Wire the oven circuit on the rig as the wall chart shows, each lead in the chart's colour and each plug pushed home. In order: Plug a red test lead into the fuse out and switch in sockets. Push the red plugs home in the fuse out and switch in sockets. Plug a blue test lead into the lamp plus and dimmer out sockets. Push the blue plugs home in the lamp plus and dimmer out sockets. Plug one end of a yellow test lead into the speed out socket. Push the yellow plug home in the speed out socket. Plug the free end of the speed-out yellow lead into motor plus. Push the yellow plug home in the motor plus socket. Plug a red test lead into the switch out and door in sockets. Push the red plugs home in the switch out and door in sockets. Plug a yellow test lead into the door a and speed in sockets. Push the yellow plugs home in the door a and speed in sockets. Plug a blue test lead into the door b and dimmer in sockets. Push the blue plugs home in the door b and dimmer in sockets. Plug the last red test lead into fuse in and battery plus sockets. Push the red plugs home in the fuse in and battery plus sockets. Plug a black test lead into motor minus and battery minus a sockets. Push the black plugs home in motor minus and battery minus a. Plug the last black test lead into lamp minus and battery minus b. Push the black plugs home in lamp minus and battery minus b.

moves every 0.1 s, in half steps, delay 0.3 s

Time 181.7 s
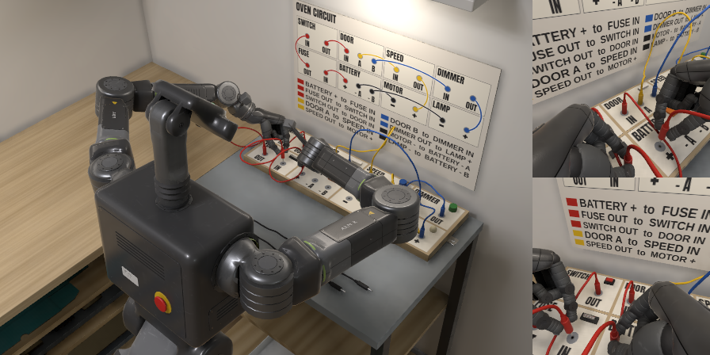C541 R512782586457582539567500575000t515537624i516558625m507544566r490542559l479541553e555733480 L497782600527582449412500453000t514464624i516443626m507456566r490458559l478460553e392726586

R500510497496500501500l500500499 L502506496501500501500
R500508497i501492498 L502506496
R500506497499500501500t501507498m500500499 L500504497m500500499
R500504497 L500502497
R500502497 L500502497
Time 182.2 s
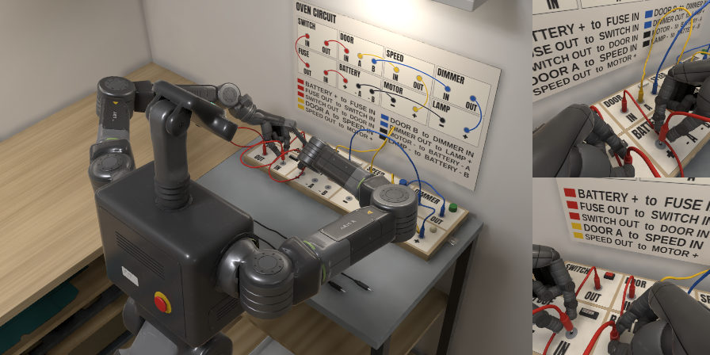C541 R512785586456583535567503575000t515537624i516558626m507544566r490542558l478541553e554733481 L497784600526583450412499453000t514464625i516443626m507456566r490459558l479460553e392726586

R500500497
hold
hold
hold
R500502497 L500502497
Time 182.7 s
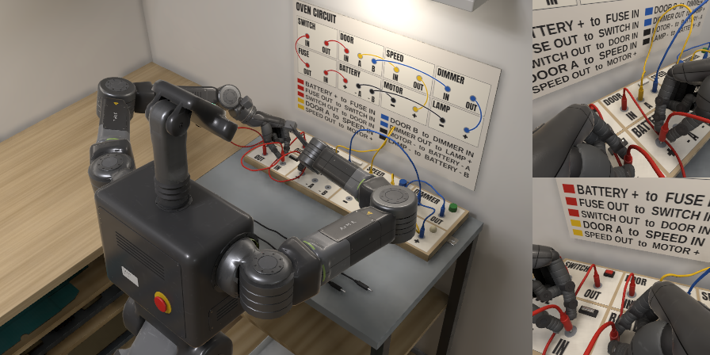C541 R512786586456583535567504575000t515537624i516558626m507544565r490542558l478541553e554734481 L497785600526583450412499453000t514464625i516443626m507456565r490459558l479460553e393727586

R500506497 L500504497
L500504497
R500504497t501509497i501491497 Lt501491497i501509497r500499499
Rt501510497i501490497m500501499r500501499l500501499 Lt502489497i502510497m500499499l500499499
R500504497t501512496i501489496r500501498 L499502499t501488496i502512496m500499498r500499498
Rt502513496i502487496m500501498 L499504499t501487496i502513496l500499499
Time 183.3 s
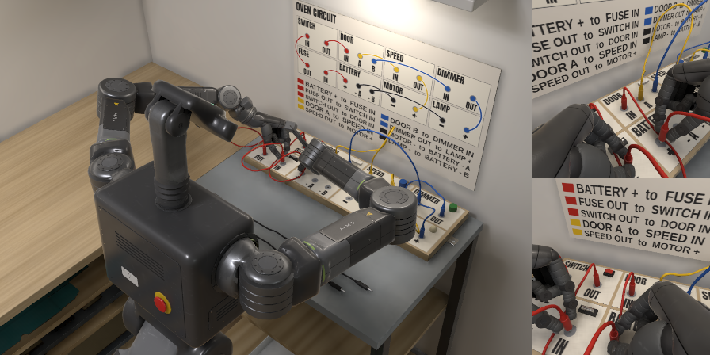C541 R512786586456583535567504575000t515537624i517558626m507544565r490542558l478541553e554734481 L497786600526583450412500453000t515464625i516444626m507456565r490459558l479460553e393727586

R499506496t502514495i502486495l501500499 Lt501485495i502514495l500500499
R499508496t501515495 L499506496i502515494l500500499
R499510496t501515495 L499508496
Lm500500499r500499499
hold
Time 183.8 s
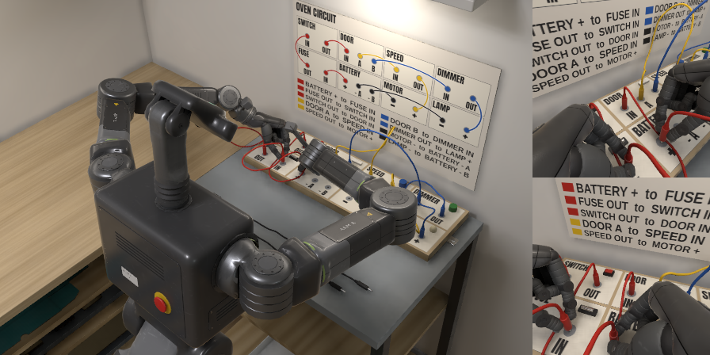C541 R512787586456583535567504574000t515537624i516557626m507545563r490542556l478541551e554734481 L497786600526582450412500453000t515464624i516444626m507455563r490457557l478459551e393727586

L499502499501500501500
hold
R500504497
L499502496
hold
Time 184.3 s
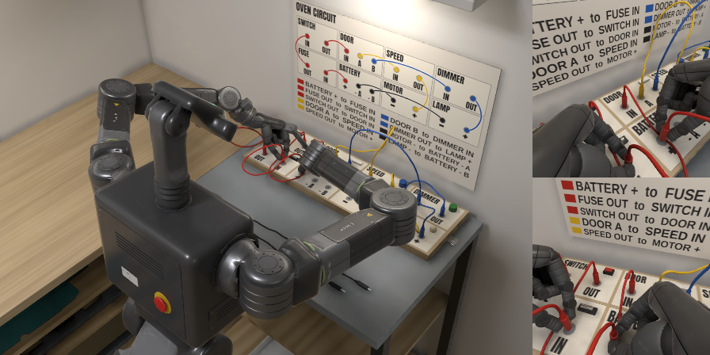C541 R512787586456583535567504574000t515537624i516557626m507545563r490542556l478541551e554735481 L497787600526583450412500453000t515464624i516444626m507455563r490457556l478458551e393728586

hold
hold
hold
R500502497t501512496i502488496
R499500499t501505498i501495498e498494504 L500500497t501488496i502511496m500500502r500501501l501500501
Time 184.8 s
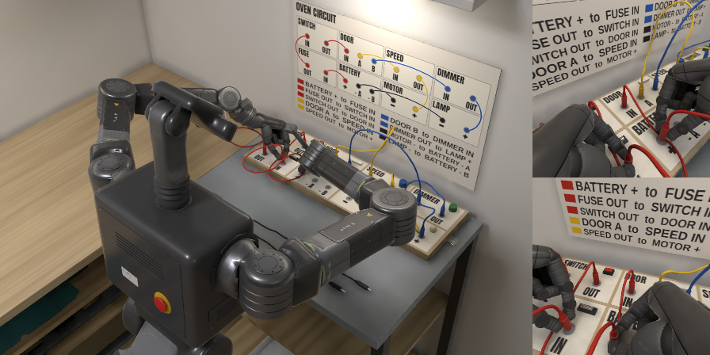C541 R512788586456583535567504574000t515537624i516557626m507545563r490542556l478541551e554735481 L497787600526583450412500453000t515464624i516444626m507455563r490457556l478458551e393728586

R499498499t500499500i500501500e498492504 L500498497t501496498i501503498m500501505r500502504l500501503
R497496497t500499500 L500496497t500502500i499497500m499502509r500501506l500501505
R499488499t500499500i500502500 L500490497t500503500i499496500m499501505r500502508l501502507
R497480500t500498500i499502500 L499482496t500503500i499496500
R499474501t500497500i499503500 L500478494m500500502l501501503
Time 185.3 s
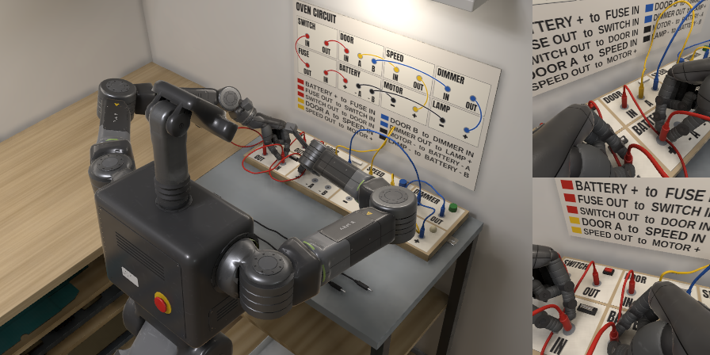C541 R512787586456583535567504574001t515536624i516558626m507545563r490542556l478541551e554734481 L497787600526583450412499453000t515464624i516443625m507456566r490458558l478459553e393728586

R497474500 L502480496i500499500m500500502r500500502
R500482500t500499500i500501500m500500502r500498502l500499502 L503486497m500500502r500500501
Rm500498507r500499504l500498505 Lm500500502
Rm499499504l500499504 Lm500500502
Rm499499506r500499506
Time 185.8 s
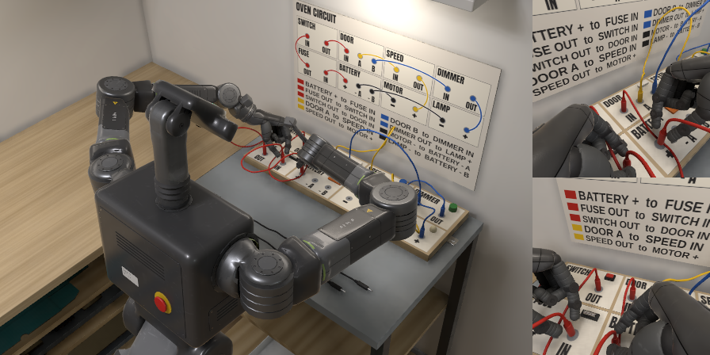C541 R512783586456583535567504575006t515532625i515562626m507545563r490542556l478541551e554732481 L497783600526583450412499453005t515468624i516439625m506457572r490460566l479461559e392726586

Rm499500505r500499505l500500502
Rt501506500i501493500m500500506r500499505l501499504 Lt500496500i500505500
R499500496 L499498496
Rt500506500i501493500 Lt500496500i500505500
Rt500505500i501494499 Lt500496500i501505500
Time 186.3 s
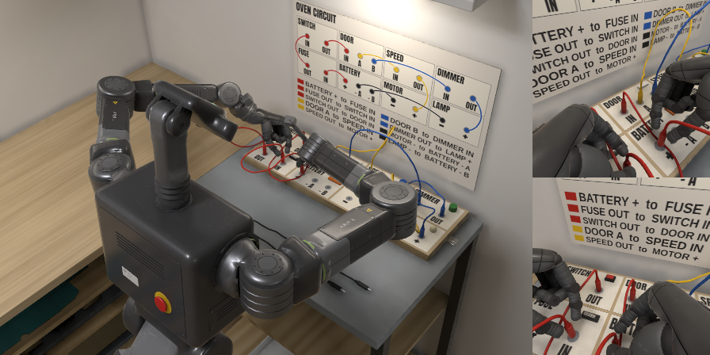C541 R512783586456583535567504574005t515533625i516561626m506543572r490540564l478540556e554731481 L498783600526583450412499453005t515468624i516439625m506457574r490460566l479461559e392726586

Rt500505499i501493498m500500499r500500499 Lt500496500i501505500
Rt500509497i501489497m500500497r500500497l500500498 Li501505498
L500498497t500492498i501509497m500500497r500500497l500499498
Rm500500497r500500497l501500497
Rm500500497r500500497 Lm500500497r500500497l501500497
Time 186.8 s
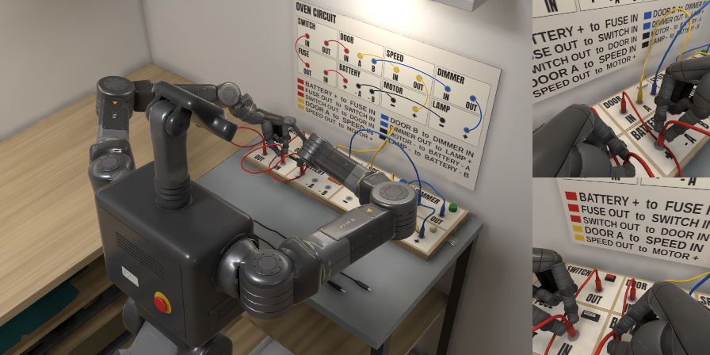C541 R512783586456583535567504575000t515537625i517555626m506544574r490540566l479539559e554731481 L497783600526583450412499453000t515464625i516445626m506456574r490460566l479461559e392726586

Rm500500497l500501498 Lt501492498m500500497r500500497l501500498
Lm500500497l500500498
R500500497m500500497r500501498l500501498
R501504499 L500504497m500500497r500499498l500499498
R500510500 L501508499
R501514499r499501499 L500514500
R500520497 L500518500e506502500
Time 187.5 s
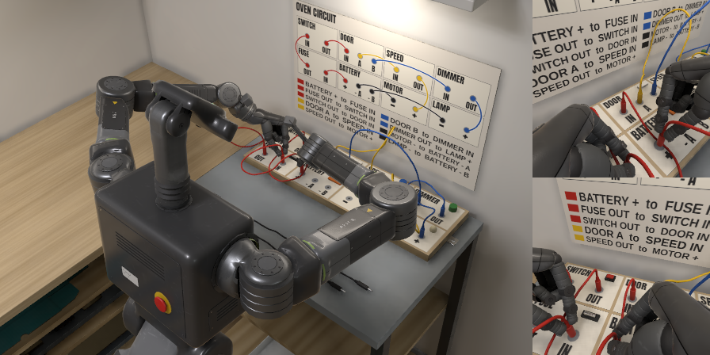C541 R512783586456583535567504574000t515537625i516554626m506544568r490540561l479540555e554732481 L497783600526583450412499453000t515463625i516446626m506456568r490460561l479460555e392726586

R502522496 L499520499
R502526496 L499522499
R502528496 L496526498
R502530496 L496530498
R502530496
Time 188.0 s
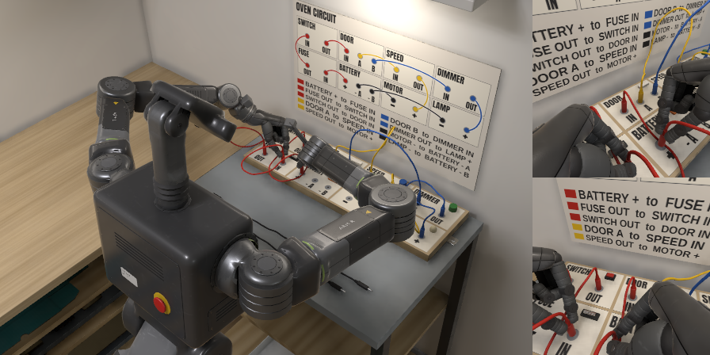C541 R512784586456582536566504575000t516536625i516553626m506544566r490541559l479540554e554733481 L498784600527583451412500453000t517464625i516446626m506456566r490459560l479459554e393726586

hold
hold
hold
hold
R503528497
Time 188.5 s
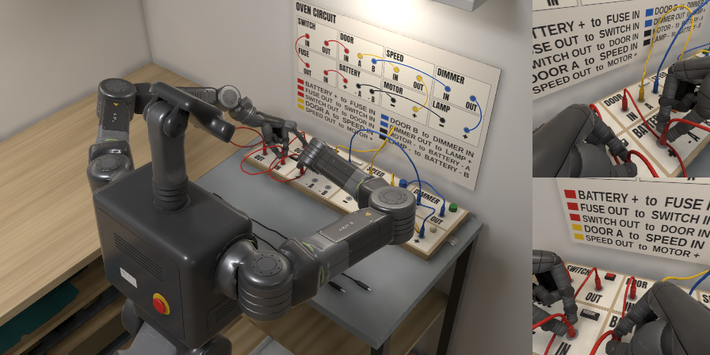C541 R512785586456582537566503575000t517536625i516553626m506544566r490541559l479540554e554734481 L498785600527583451412501453000t518464625i516446626m506456566r490459560l479459554e393727586

hold
R503530497
hold
R503528497
hold
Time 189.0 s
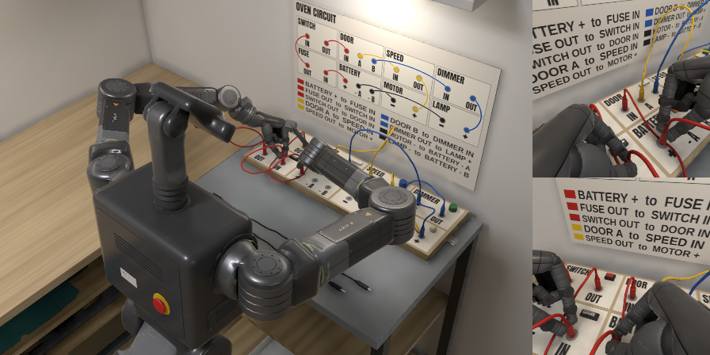C541 R512785586455582536566503575000t517536625i516553626m506544566r490541559l479540554e554734481 L498785600527583451412501453000t518464625i516446626m506456566r490459560l479459554e393727586

hold
R503522497t498510497i501494498m500500501
R502514496t498505498i500499499m500500504r500500502l500500502
R502508496t498499499i499506500m500500506r500500504e500492503
R503500497t498497499i499507499m500500506r500499503l500499505
R499492499i499507499m500500504r500500502
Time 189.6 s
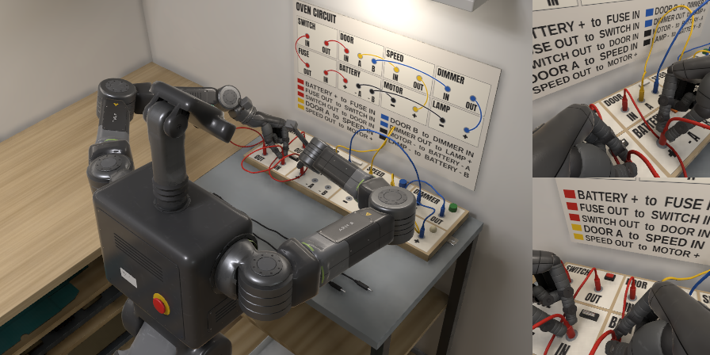C541 R512785587455582536566503575000t517535625i516553626m506544566r490541559l479540554e554734481 L498785600527583451412501453000t518464625i516446626m506456566r490459560l479459554e393727586

R496480501t498498499i499504499r500500502
Rt499499500i499502500r500500502
R499494499i500500501r500500502
Rr500500502
hold
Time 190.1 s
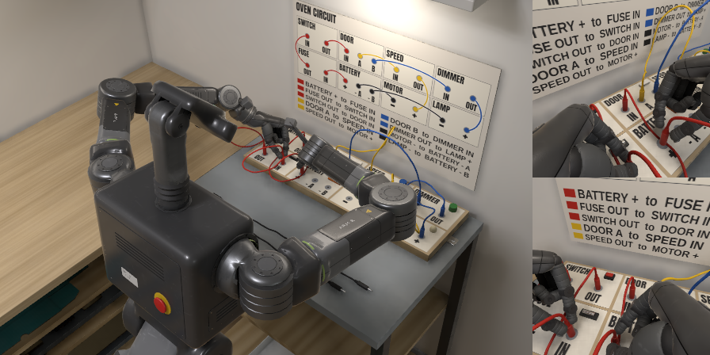C541 R512784586456583535567504574005t515533624i516561625m506544574r490541563l478539559e554732482 L498786600527582450412501453000t518465625i516447626m506456566r490459560l479459554e393727586

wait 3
R501500501
hold
hold
R501500499
hold
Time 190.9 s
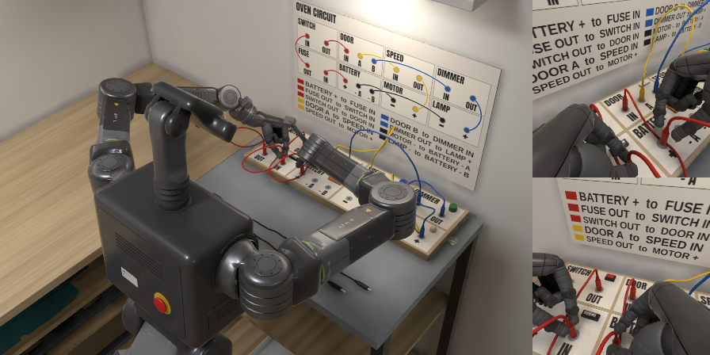C541 R512783586456583535567504574005t515532624i516561626m506544574r490540566l478539559e554731482 L498786601527582450412501453000t518465625i516447626m506456566r490459560l479459554e393727586

hold
R503502497t501505500i501494500
hold
R503502497t500505500i500493500
R501500499t500505500i501494499
Rt500502499i501496498
Rt500508498i501491497m500500498r500500498l501500498
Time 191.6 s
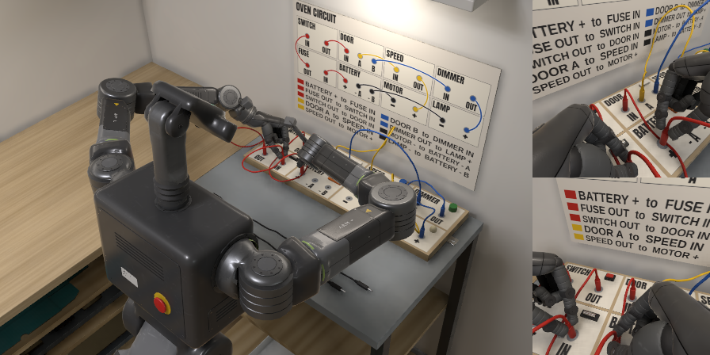C541 R512783586456583535567504575000t515536624i516556626m506544574r490540566l478539559e554732482 L498786601527582450412501453000t518465625i516447626m506456566r490459560l479459554e393727586

Rm500500497r500500497
Ri501491498m500500497r500500497l501500497
Rm500500497r500500497
Rm500500497r500500497l500500498
hold
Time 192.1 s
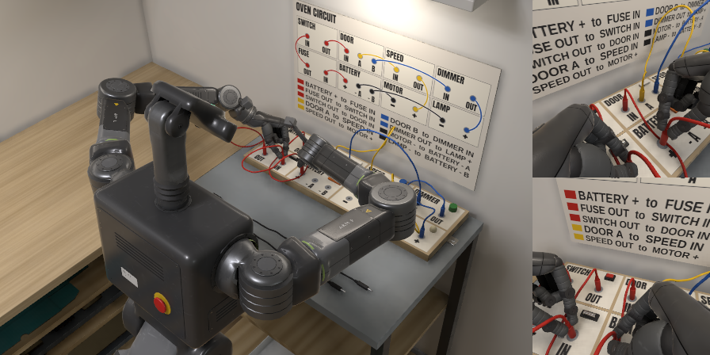C541 R512783586456583535567504575000t515537625i516554626m506544572r490540564l479539557e554732482 L498786601527582450412501453000t518465625i516447626m506456566r490459560l479459554e393727586

Rt501509497i502491497m500500497r500501498l500501498
hold
R501502499
R500506500
R500510500
R501514499
R503518497
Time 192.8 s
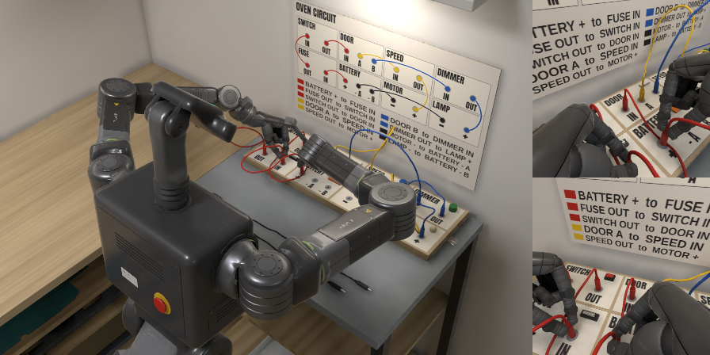C541 R512784586456583535567504575000t516537625i517554626m506544567r490541560l479540554e554732482 L498786601527582450412501453000t518465625i516447626m506456566r490459560l479459554e393727586

R503522497
R502526496
R502526496
R502528496
hold
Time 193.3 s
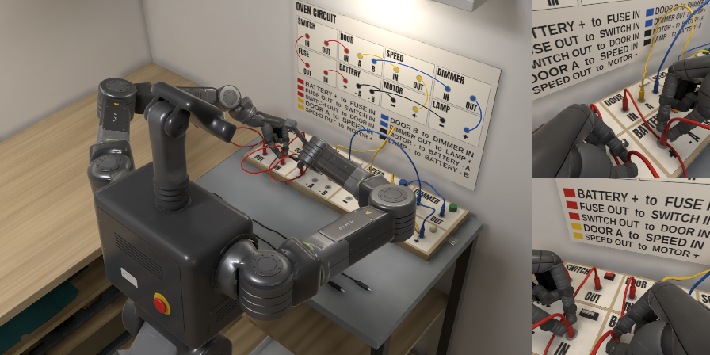C541 R512785586456582536567504575000t517536625i517553626m506544566r490541560l479540554e554733481 L498786600527583451412501453000t518464625i516447626m506456566r490459560l479459554e393727586

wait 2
R503528497
hold
R503528497
R503528497
hold
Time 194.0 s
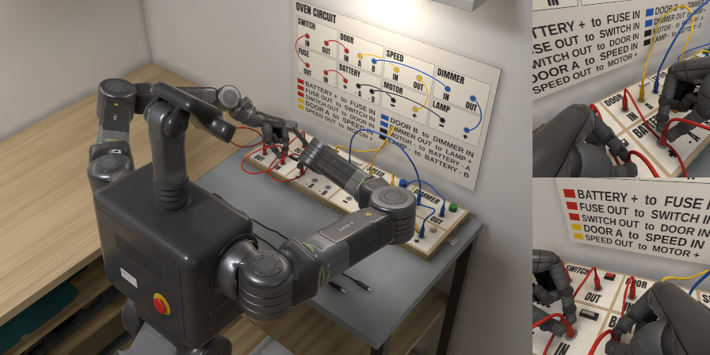C541 R512785587455582536566503575000t518535625i518553626m506544566r490541560l479540554e554734481 L498785600527583451412501453000t518464625i516447626m506456566r490459560l479459554e393727586

hold
R502522496t499505499i500496499
R502514496t499500500i500499500
R503508497t500499500i500501500
R501502499t500499500i500502500
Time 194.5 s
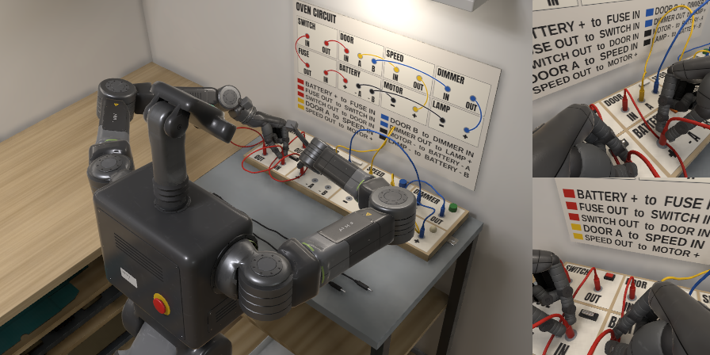C541 R513785587455582536566503575000t518535625i518553626m506544566r490541560l479540554e554734481 L498785600527583451412501453000t518464625i516447626m506456566r490459560l479459554e393727586

R497490500t500499499i500502499e498486504
R493482501t500499499i500503499
R493484501t499497499i499509498m500500503r500500502l500500502
Rt498498500i498508498m500500505r500499504
Rt497501500i498505500m500500506r500499505
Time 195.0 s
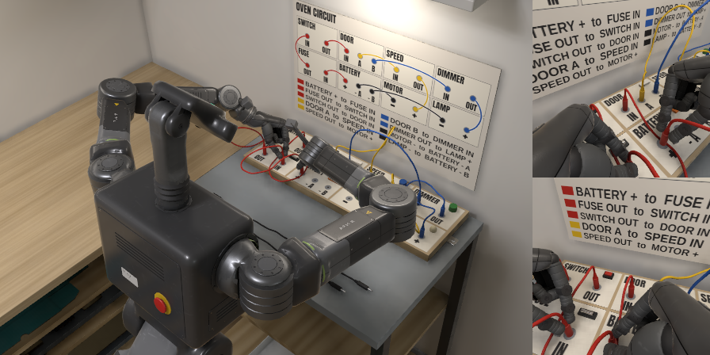C541 R513784586456583535567504574002t518532625i518554626m506544566r490541560l479540554e554733481 L498786601527582450412500453000t518465625i516447626m506456566r490459560l479459554e393727586

Rm500500502r500499503l500500502
Rt499502500m500500502r500500502
Ri500499500m500500502l500500502
Rt500505500i500496500r500500501l501499503
R503500497t500506500i501495500
Rt500506500i501495500
